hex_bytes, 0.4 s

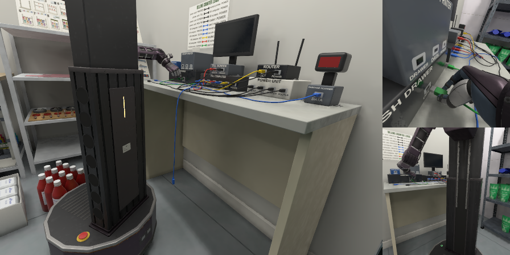R -78 54 1236, 43 85 29, 60 -3 -80, 4, tips 15 28 105, 14 50 106, 6 38 53, -9 36 47, -18 35 42. Base. Camera 939, 2 31 95, 100 -6 0

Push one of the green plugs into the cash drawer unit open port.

7EF8017F3800800800FFF800800800800800800800800800800800800800800800800800800
